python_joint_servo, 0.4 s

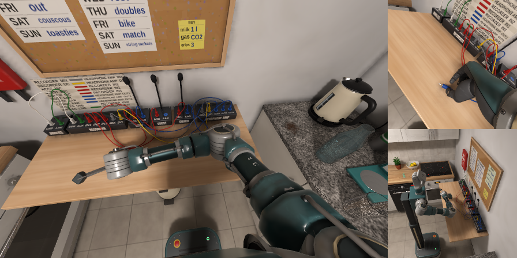R joints 62 -2 -94 97 27 -73 83, 402 272 957, -7 16 -98, 91 41 0, 6, tips 15 32 124, 15 62 125, 6 44 74, -10 41 66, -21 39 60. Torso joints 813. Base. Head -7 52. Camera 129 -9 1527, 62 -7 -78, -12 -99 0
arm.servo_j([1.083, -0.030, -1.639, 1.691, 0.470, -1.282, 1.455])
arm.gripper.move(0.006)
arm.move_thumb(0.015, 0.032, 0.124)
arm.move_index(0.015, 0.062, 0.125)
arm.move_middle(0.006, 0.044, 0.074)
arm.move_ring(-0.010, 0.041, 0.066)
arm.move_little(-0.021, 0.039, 0.060)
torso.move(0.813)
base.move(0.000, 0.000, 0.000)
head.move(-0.121, 0.900)

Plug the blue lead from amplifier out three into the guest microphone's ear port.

arm.servo_j([1.038, -0.030, -1.644, 1.660, 0.433, -1.252, 1.434])
arm.move_thumb(0.015, 0.031, 0.124)
arm.move_ring(-0.010, 0.041, 0.065)
arm.move_little(-0.021, 0.040, 0.059)
